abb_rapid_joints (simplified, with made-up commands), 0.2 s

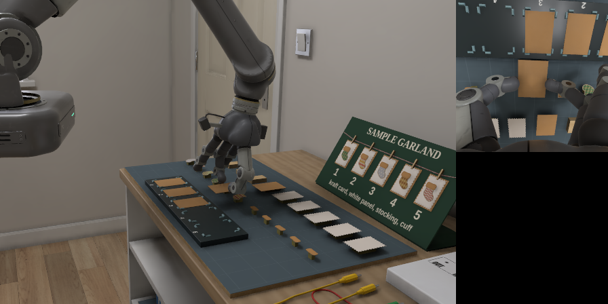R joints -34 42 -30 112 15 54 -134, 500 74 55, -20 -2 -98, -26 97 3, 42, tips 0 -33 158, 30 117 163, 0 32 161, -30 117 164. Torso joints 819. Base. Camera 334 -977 427, 15 95 -26, 99 -15 2
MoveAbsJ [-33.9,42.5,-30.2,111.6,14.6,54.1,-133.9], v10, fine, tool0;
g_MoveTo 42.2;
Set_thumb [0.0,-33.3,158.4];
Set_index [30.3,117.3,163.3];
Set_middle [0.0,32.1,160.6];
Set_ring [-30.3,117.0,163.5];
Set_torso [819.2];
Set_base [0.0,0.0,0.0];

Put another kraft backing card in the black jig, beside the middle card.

MoveAbsJ [-31.1,39.7,-30.7,117.7,15.1,49.8,-137.4], v300, fine, tool0;
g_MoveTo 27.0;
Set_thumb [0.0,-31.2,157.4];
Set_index [30.3,116.9,163.6];
Set_middle [0.0,28.2,159.6];
Set_ring [-30.3,117.0,163.0];
Set_base [0.1,0.0,0.0];
